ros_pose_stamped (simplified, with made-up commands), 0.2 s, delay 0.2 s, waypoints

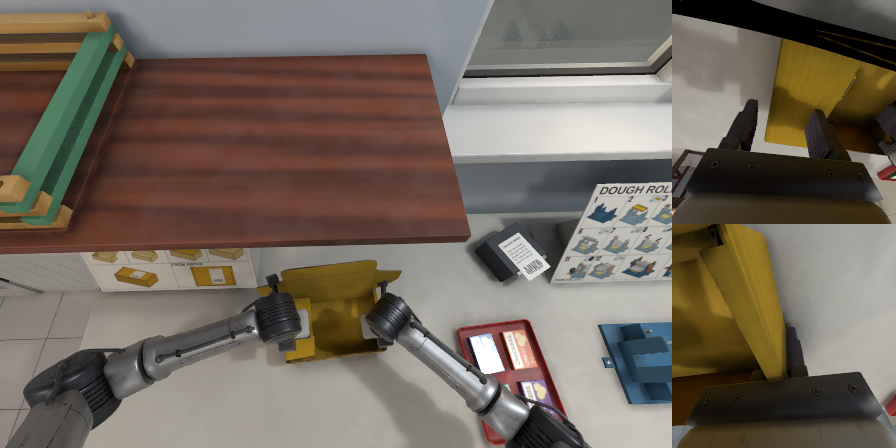R 345 -108 19, 0 0 -100, 12 -99 0, 9. L 328 104 92, 0 0 -100, 15 -99 0, 60. Base. Head 0 63. Camera 223 0 846, 45 0 -89, 0 -100 0
right_pose: {position: {x: 0.3451, y: -0.1079, z: 0.0193}, orientation: {x: 0.998, y: 0.060, z: 0.000, w: 0.001}}
right_gripper: {position: 0.0092}
left_pose: {position: {x: 0.3283, y: 0.1039, z: 0.0920}, orientation: {x: 0.997, y: 0.076, z: -0.001, w: 0.001}}
left_gripper: {position: 0.0598}
base: {forward: 0.0000, left: 0.0000, turn_left: 0.000}
head: {pan: 0.001, tilt: 1.099}

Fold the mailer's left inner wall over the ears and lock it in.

right_pose: {position: {x: 0.3429, y: -0.1052, z: 0.0132}, orientation: {x: 0.998, y: 0.061, z: -0.001, w: 0.001}}
right_gripper: {position: 0.0066}
left_pose: {position: {x: 0.3273, y: 0.1052, z: 0.0742}, orientation: {x: 0.996, y: 0.089, z: -0.001, w: 0.002}}
base: {forward: 0.0000, left: 0.0001, turn_left: 0.000}
head: {pan: -0.008, tilt: 1.099}
